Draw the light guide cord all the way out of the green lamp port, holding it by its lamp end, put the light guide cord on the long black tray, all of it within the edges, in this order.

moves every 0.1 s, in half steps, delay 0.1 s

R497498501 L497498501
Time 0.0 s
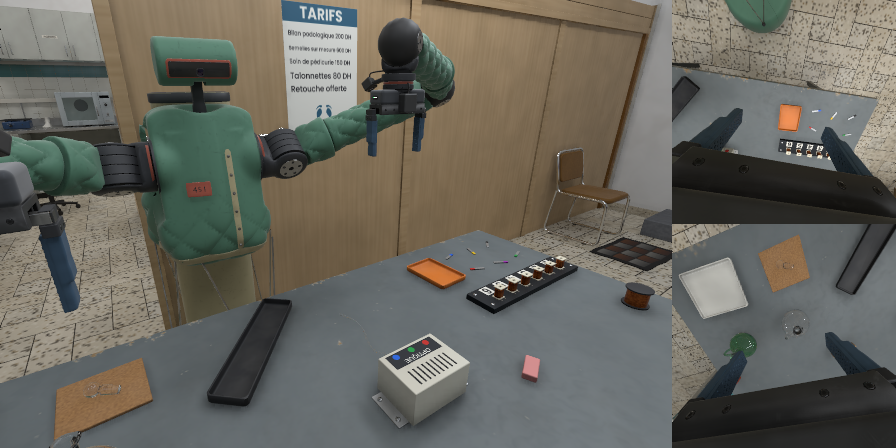C521 R421544315500600500589500546110e305508364 L529532449500600500589500546110e578497563

L496500491
L492504474
L487508451
R497498501 L482514432500498500500
L477520415e488458405
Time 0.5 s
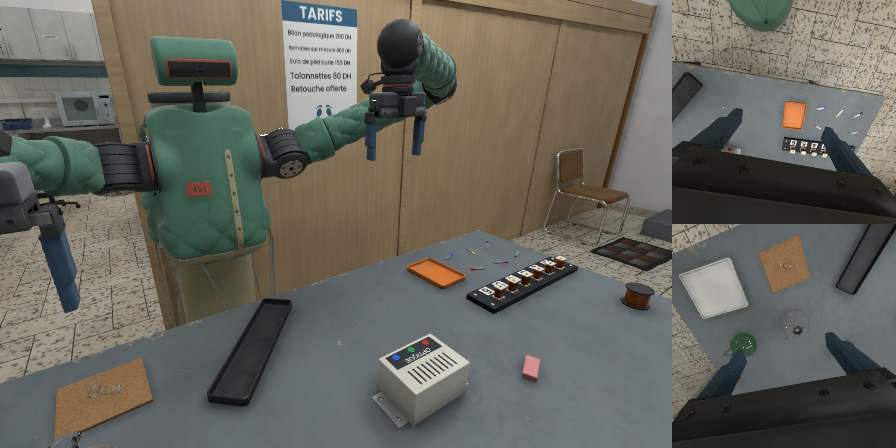C521 R421544315500600500589500546110e305508364 L527534439500600501588500547110e577493554

L474524404498498499500e484458396
L474526397498498499500e482462388
L476530398498496499500e481474385
L477532399e479480384
L478536402498498499468e478488386
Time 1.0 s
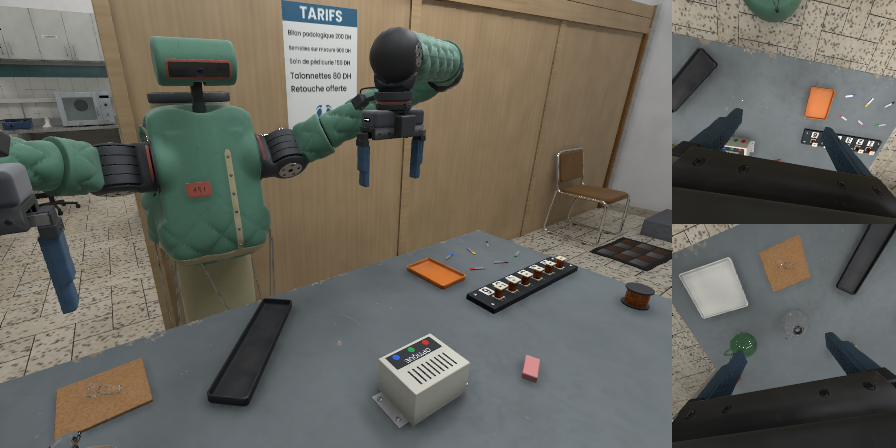C521 R420544315500600500589500546110e305509364 L521542413500600501587499549110e572484529

L479538400497498501500e477494388
L481542401497498501500e476502389
L483544405498498499500e475510391
L483550405498496499500e473516390
R501496503 L485556410e474522397
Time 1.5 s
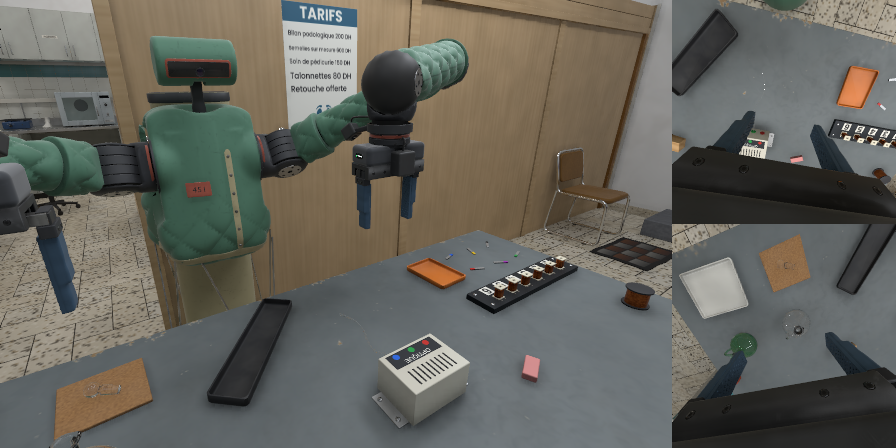C521 R420544315500600500589500546110e305508364 L516554388500600501586499551078e566483503

L487562414e473528399
L492568422497498501500e476536405
L496574426e478542411
L502576441498496499500
L505576455
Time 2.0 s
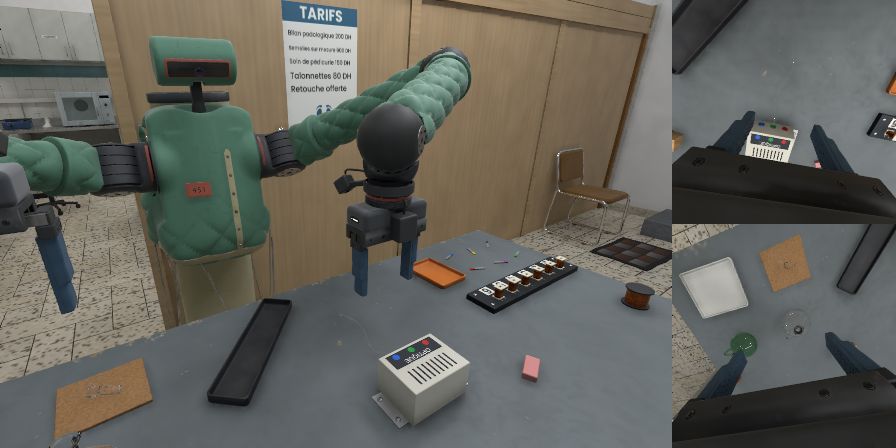C521 R420544315500600500589500546110e305508364 L514573367500600501585500553078e560490483

L507564472
L505546484e493532464
L504526493
R500496504
hold
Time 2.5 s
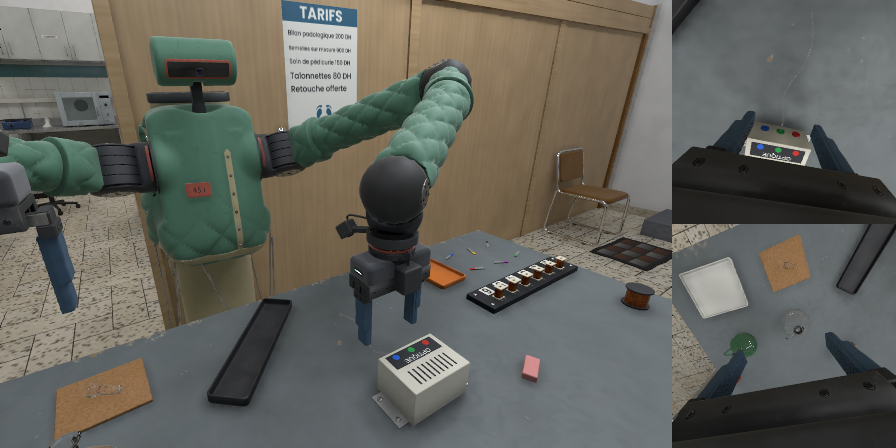C521 R420544315500600500589500546110e305508364 L515584362501600500585499553078e559495477

hold
hold
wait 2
L503496506
hold
hold
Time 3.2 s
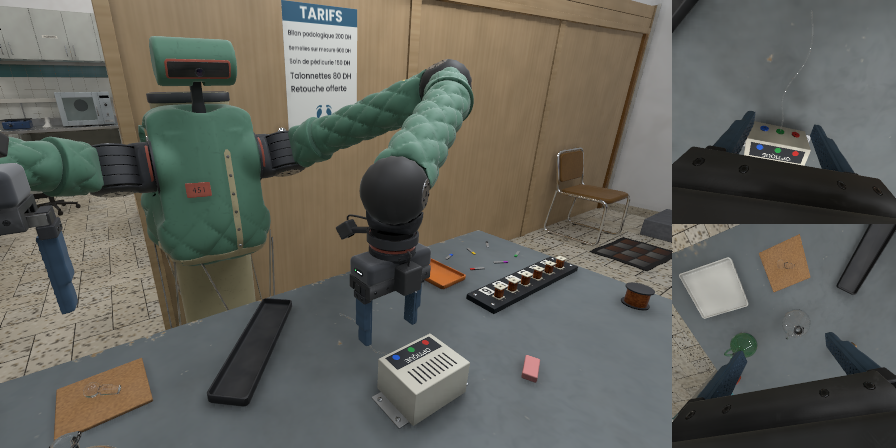C521 R420544315500600500589500546110e305508364 L515584362501600500585500553078e560495477

L501496503
hold
L502498501500500500460
L506508494500500500460
L511518488500500500460
L512528486500500500460
L511532485500500500465
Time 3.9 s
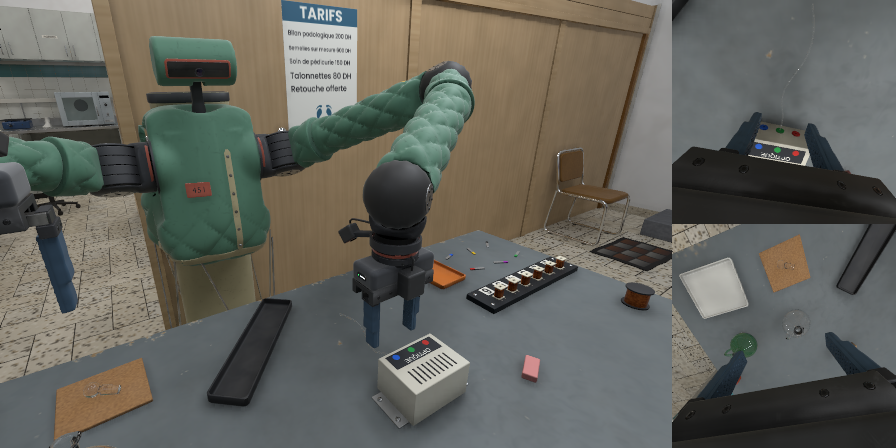C521 R420544315500600500589500546110e305508364 L516587360500600500585499553040e560498475

L508532491
L505528496e495524476
L502518501e493516480
L501512503
L501506503
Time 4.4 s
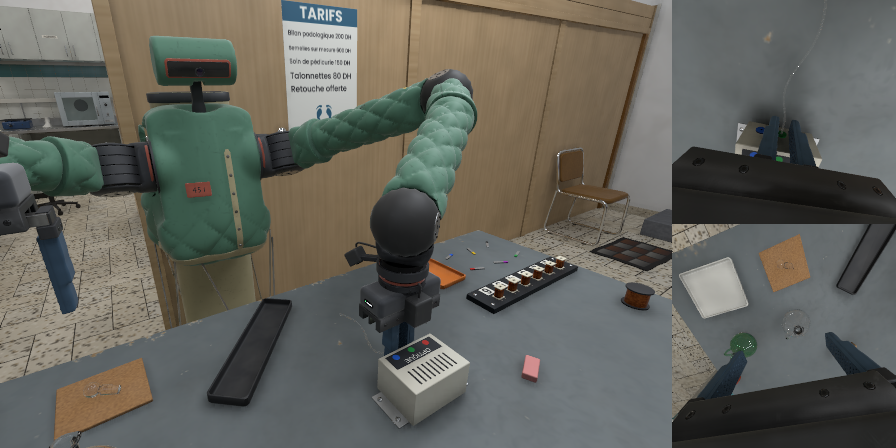C521 R420544315500600500589500546110e305508364 L518594358501600501585499553015e559501473

L502502501
hold
L501498503499500502485
hold
hold
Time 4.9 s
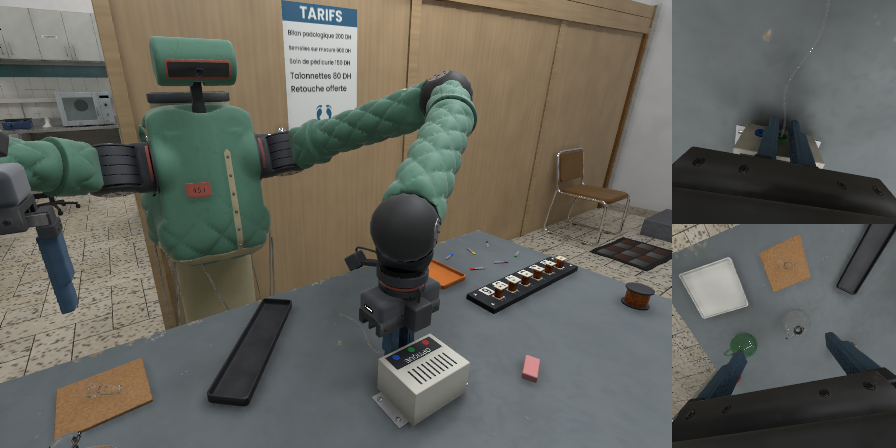C521 R420544315500600500589500546110e305508364 L518595358500600500585500553015e560502473

hold
hold
hold
L500498504
L498498508
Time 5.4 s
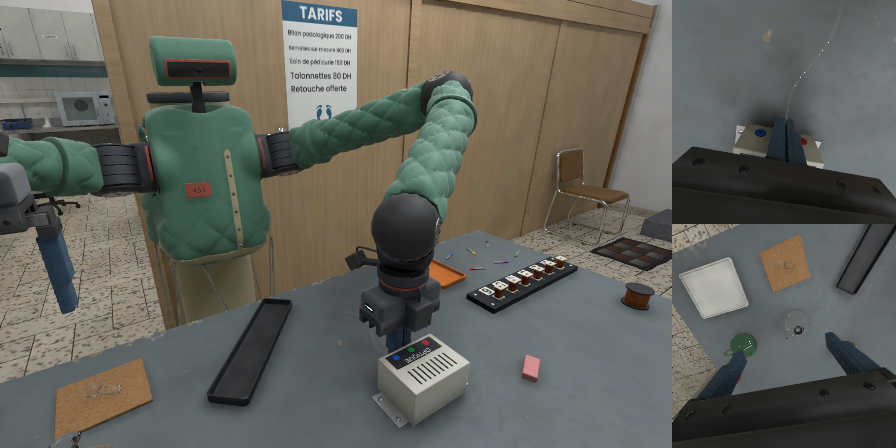C521 R420544315500600500589500546110e305508364 L518595358500600500585500553001e560502473

L494496515
L491496520
L487496523
L485498526
L487498523
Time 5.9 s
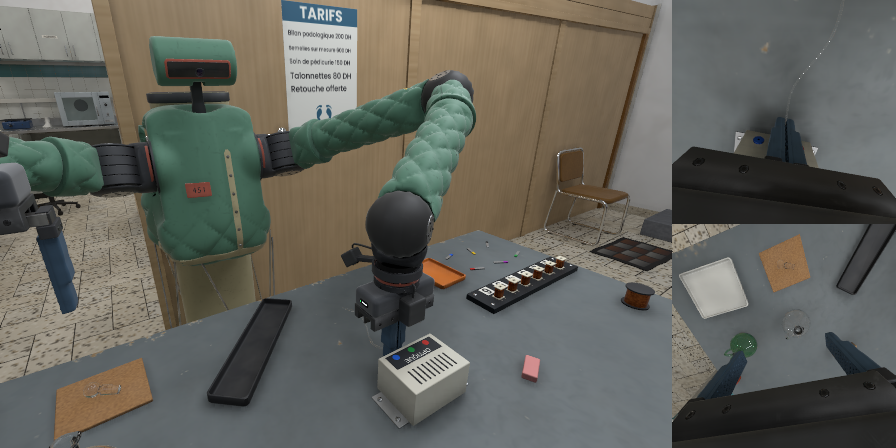C521 R420544315500600500589500546110e305508364 L515595362500600500585500553001e561501475

hold
L500496504
hold
hold
L498480503500504500500e491496488
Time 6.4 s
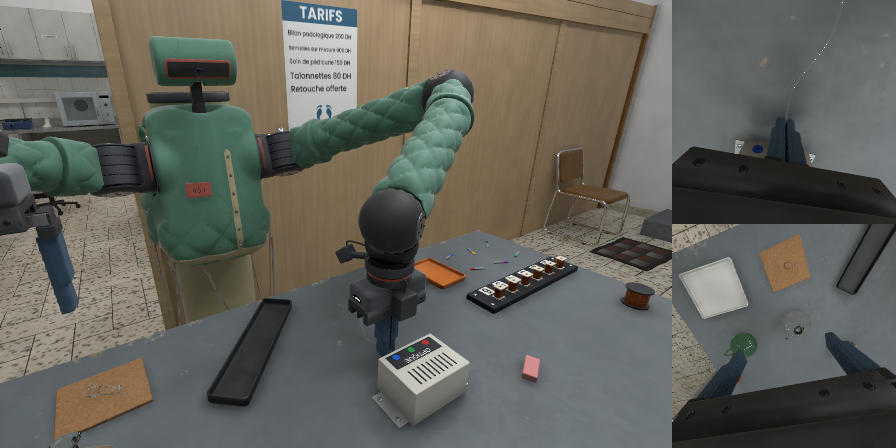C521 R420544315500600500589500546110e305508364 L514595364500600500585500553001e561501476

L495460501500510500500
L478438499498516499500
L461434496500520500500
L439438490500522500500e471484467
L423450486500524500500e461484455
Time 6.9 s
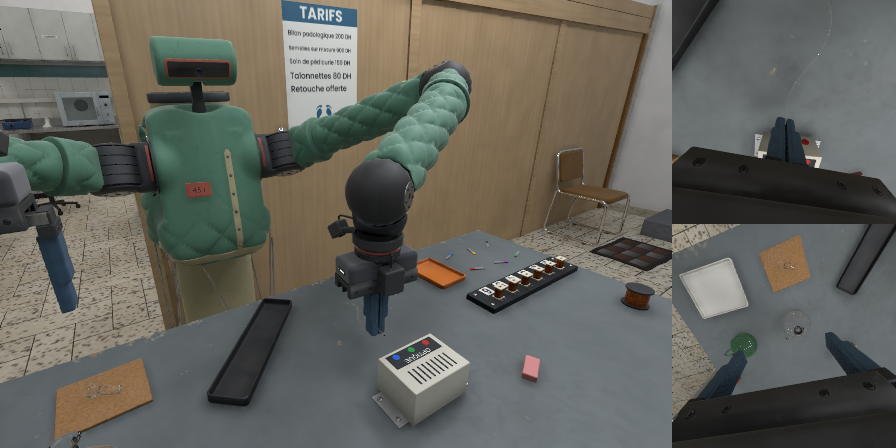C521 R420544315500600500589500546110e305508364 L506582362500600500591500541001e558495475

L408466484500524500500e458492446
L402478485500526500500e456500440
L402490485500526500500e455506437
L401494484500526500500e452510435
L403502483500524500500e450514434
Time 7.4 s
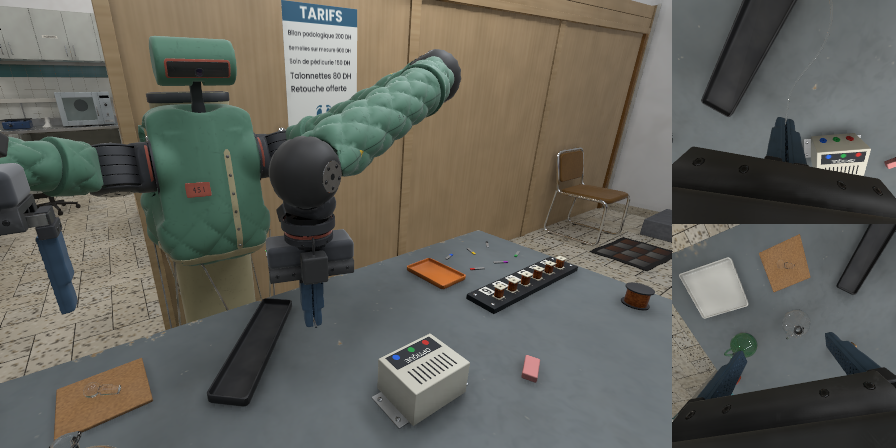C521 R420544315500600500589500546110e305508364 L482577358501600500598499519001e547491463

L405506484500524500500e449516436
L416508486499522502500e453520441
L427510490499518502500e458522446
L447508492499514502500e468520459
L465506496500510500500
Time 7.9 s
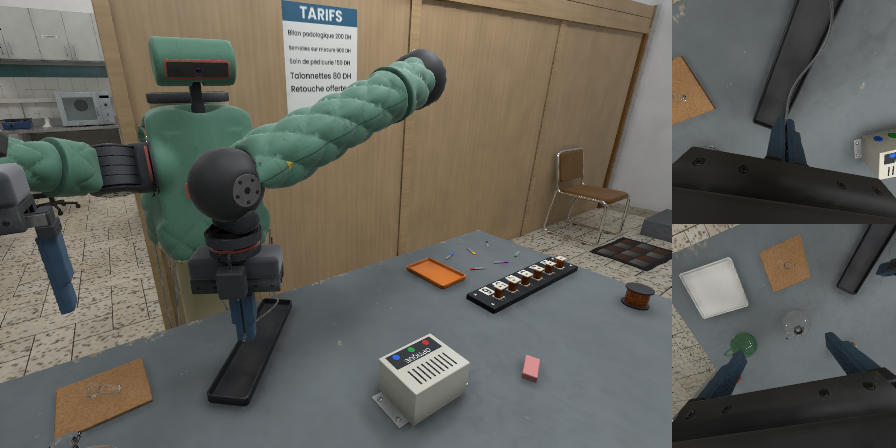C521 R420544315500600500589500546110e305508364 L461580354500600500600500501001e537493451

L484502500
hold
hold
hold
hold
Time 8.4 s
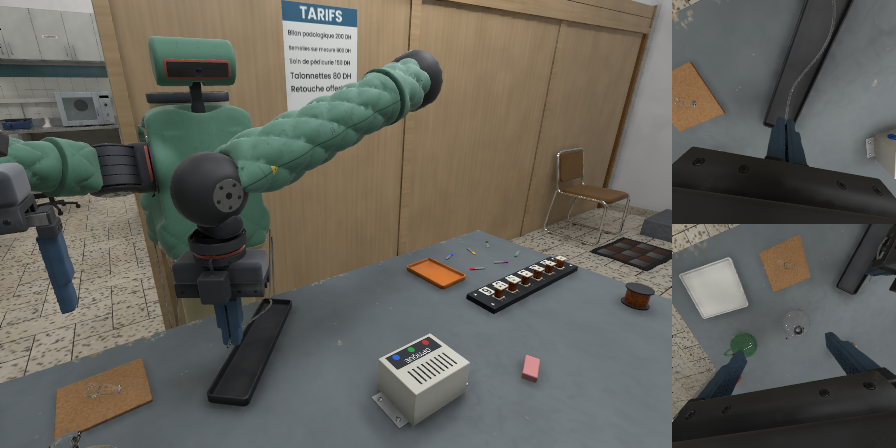C521 R420544315500600500589500546110e305508364 L459580353500600500600500499001e535493450

hold
hold
hold
hold
hold
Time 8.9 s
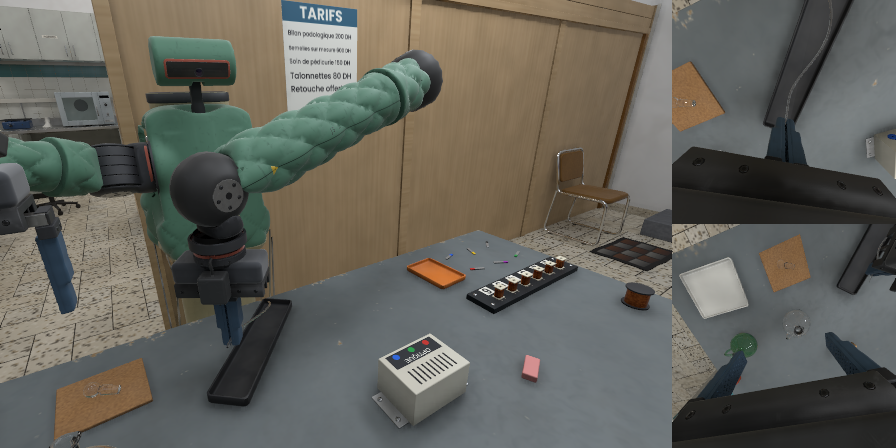C521 R420544315500600500589500546110e305508364 L459580353500600500600500499001e535493450

hold
L501508503
L500522504502502501500
L500534504506502501500
L501538503507502500500
L501540503507502500500
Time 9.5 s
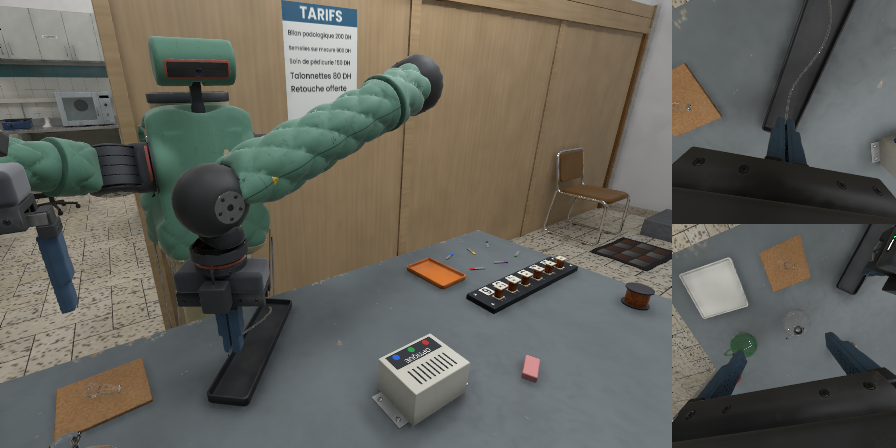C521 R420544315500600500589500546110e305508364 L459586354500600503600500498001e535497448

L500536504507502500500e487532474
L500528504e488526477
L500520504503500499500e490524481
L502514504e493522484
L501508503502500501500
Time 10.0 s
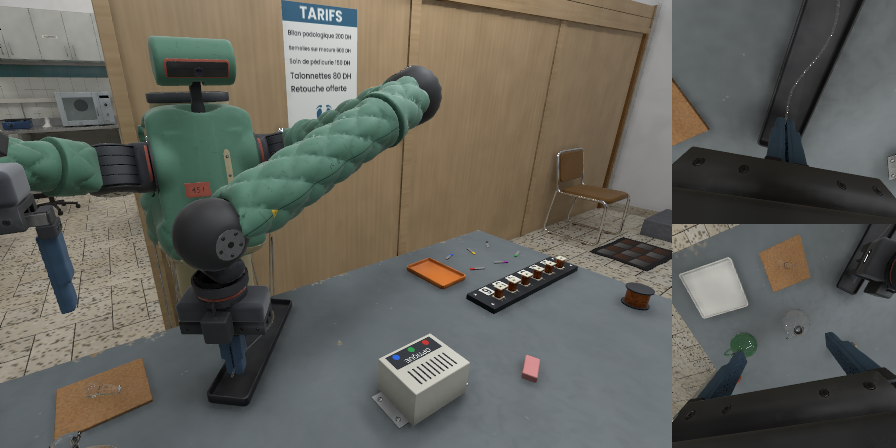C521 R420544315500600500589500546110e305508364 L459594354501600508600500497001e534501445

hold
L501498503
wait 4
L501498503500500500517
hold
hold
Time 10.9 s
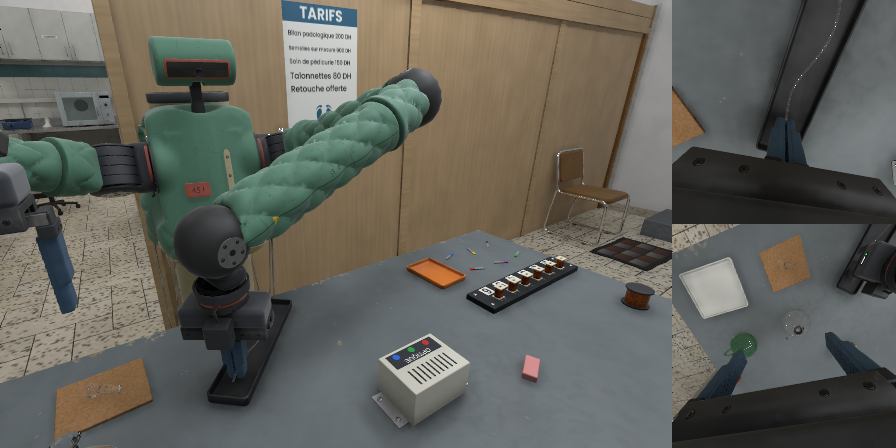C521 R420544315500600500589500546110e305508364 L459595354500600509600500497001e534502445

hold
hold
hold
L501486503
L501470503
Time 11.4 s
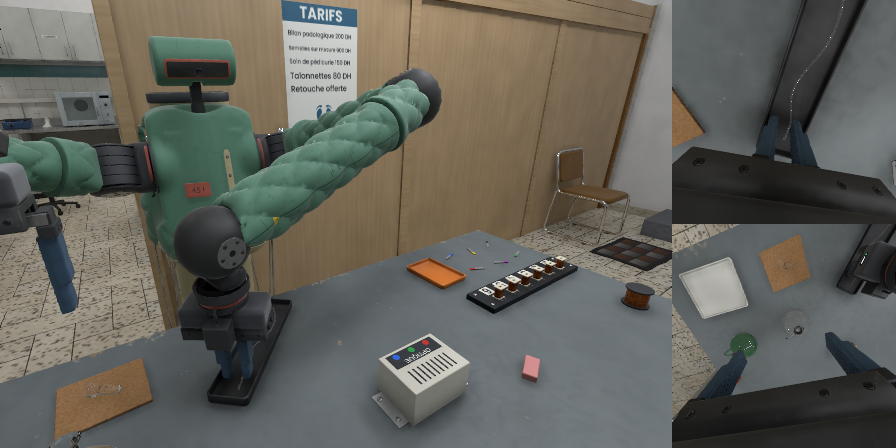C521 R420544315500600500589500546110e305508364 L459595354500600509600500497018e534501445

L499444502
L499418502e489476503
L501400503500500500540e487466506
L501388503500500500540e488462509
L502400504500500500540e487470506
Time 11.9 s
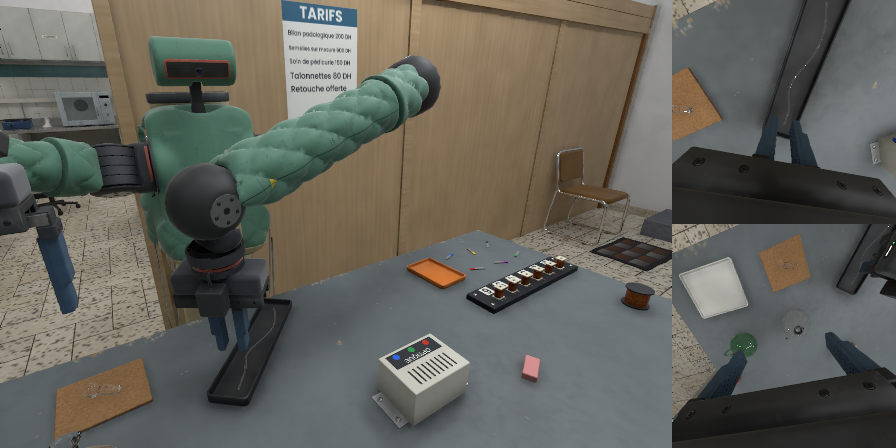C521 R420544315500600500589500546110e305508364 L459577354500600508600500497029e533492449

L501418503500500500521
L501448503
L501476503
hold
L501498503
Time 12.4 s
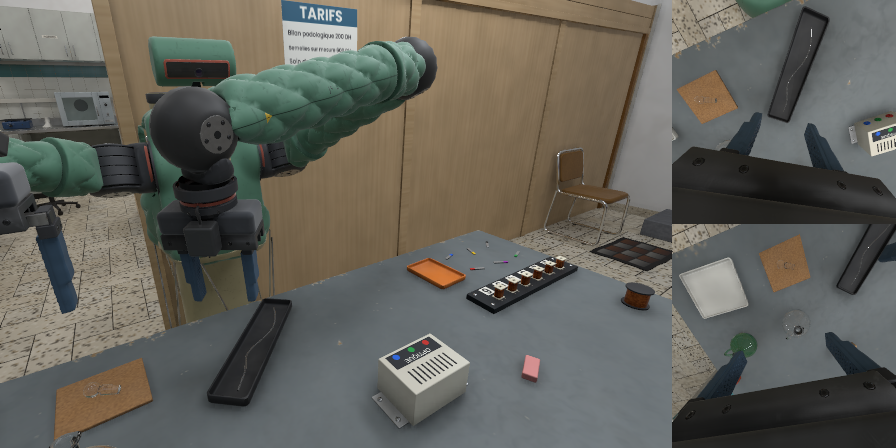C521 R420544315500600500589500546110e305508364 L459563354500600509600500497060e532487451

hold
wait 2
L500496504
hold
L501496503
hold
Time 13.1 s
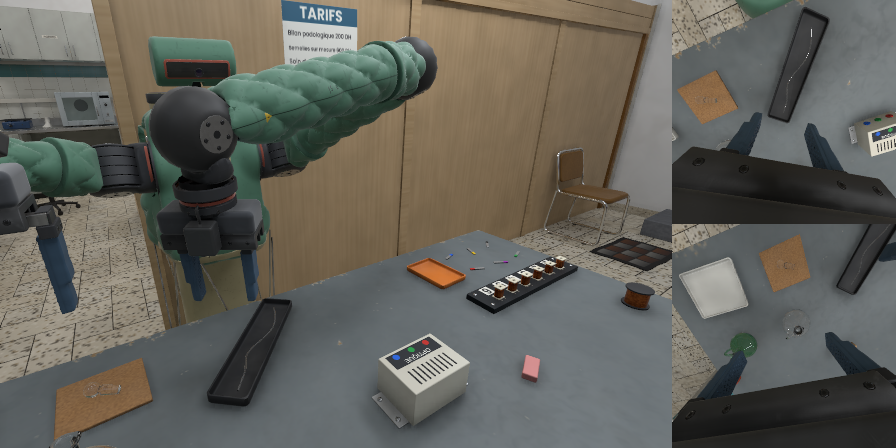C521 R420544315500600500589500546110e305508364 L458563354500600509600500497060e532487451

hold
hold
hold
hold
hold
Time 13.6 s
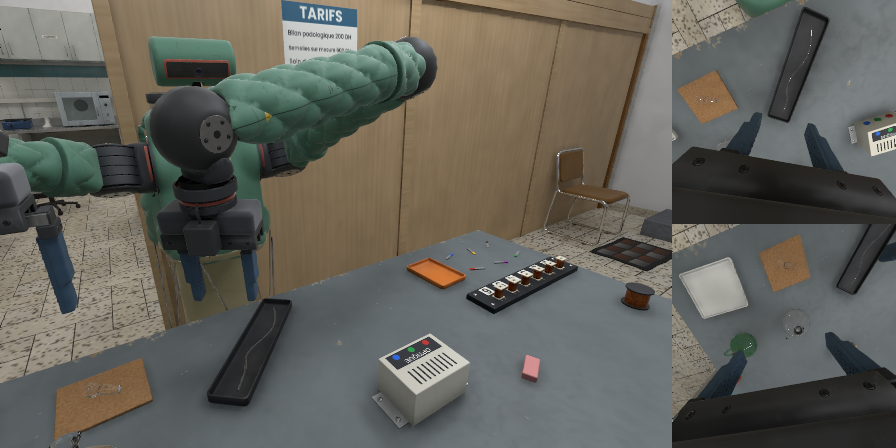C521 R420544315500600500589500546110e305508364 L458563354500600509600500497060e532487451

hold
hold
hold
hold
hold
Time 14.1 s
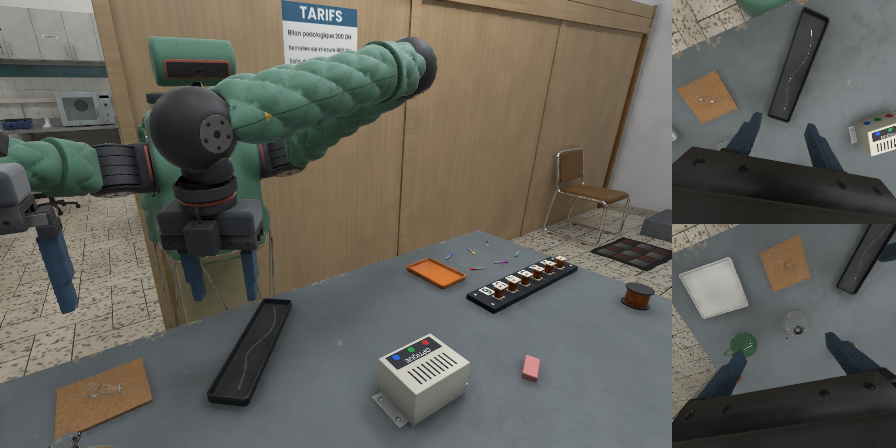C521 R420544315500600500589500546110e305508364 L458563354500600509600500497060e532487451

done
